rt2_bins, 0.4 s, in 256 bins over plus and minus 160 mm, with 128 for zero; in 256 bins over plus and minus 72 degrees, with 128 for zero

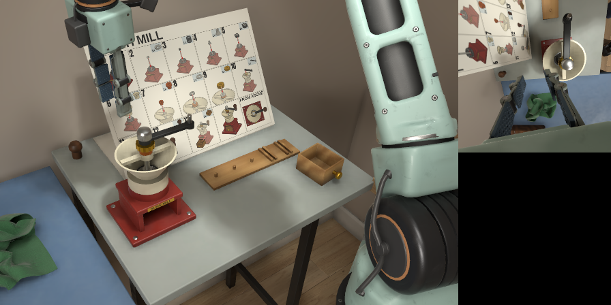R 573 -114 246, 6 -12 -99, -95 30 -9, 44. Base. Camera 82 413 679, 34 -71 -62, -88 -47 5

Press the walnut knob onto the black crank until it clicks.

0 199 115 113 110 133 174 174 128 128 128
